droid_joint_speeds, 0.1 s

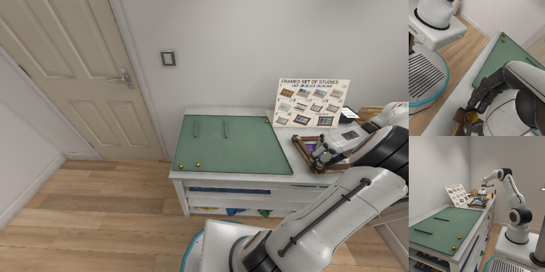R joints 46 33 73 -30 134 164, 451 -326 72, -2 0 -100, -18 98 0, 27, tips 21 42 177, 34 90 178, 9 91 178, -14 59 85, -30 56 78. Torso joints 340. Base. Camera 22 167 609, 70 10 -71, 15 -99 0

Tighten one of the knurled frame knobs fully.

[-0.17, 0.12, -0.19, -0.71, 0.50, -0.96, 0.81, 0.000, 0.000, 0.000, 0.000, 0.000, 0.000, 0.000, 0.000, 0.000, 0.000, -0.002, 0.012, 0.000, 0.000, 0.000, 0.000, 0.000, 0.000, 0.00]
